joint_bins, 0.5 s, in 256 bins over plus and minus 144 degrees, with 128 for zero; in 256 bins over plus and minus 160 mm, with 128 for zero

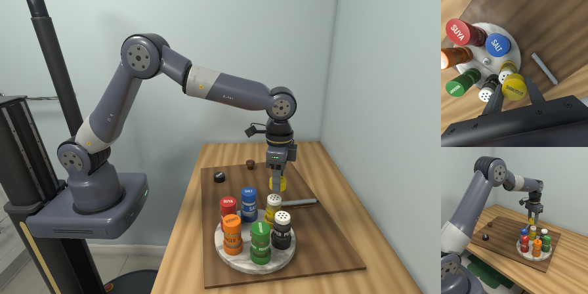R joints 4 48 58 0 73 11, 630 -34 165, 1 0 -100, 26 97 0, 44. Torso joints 571. Base. Camera 550 -625 556, -11 90 -43, 99 9 -6

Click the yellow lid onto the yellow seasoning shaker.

129 128 131 128 125 127 73 128 128 128 128
